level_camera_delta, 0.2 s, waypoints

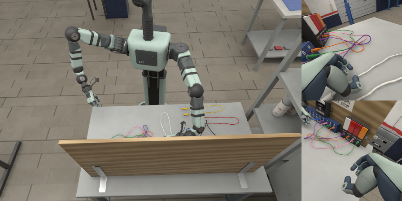R -390 1100 780, 42 91 2, 5 0 -100, 10, tips 14 24 91, 14 55 92, 5 37 62, -8 34 55. L 79 1223 584, -16 86 49, 96 1 30, 10, tips 14 -24 91, 14 -55 92, 5 -36 62, -8 -33 55. Base. Camera 1247, -2 81 59, 100 3 0

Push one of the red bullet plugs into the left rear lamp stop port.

R500500500500500500501t500500500i500500500m500500500r500500499 L500500501500501500500t500501500i500499500m500500501r500500500 B500500500
